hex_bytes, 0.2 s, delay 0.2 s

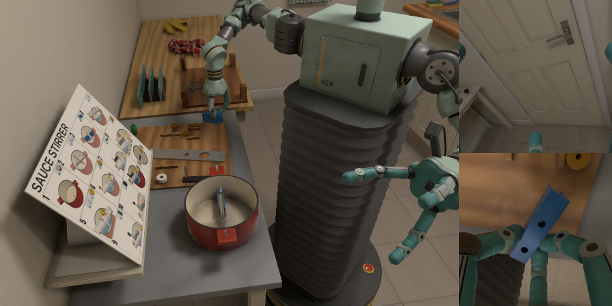R -76 696 1137, -2 100 -7, 32 7 94, 13, tips 0 -22 146, 6 9 142, -7 9 142. L 228 394 345, -88 7 -47, -47 -7 88, 142, tips 0 82 147, 71 -41 147, -71 -41 147. Base. Camera 788, -2 62 79, 100 3 0

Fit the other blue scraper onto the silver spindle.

8616FE7317F27F5725FFF800800800800800800800800800800800800800800800000800800800800800800800800800800800800
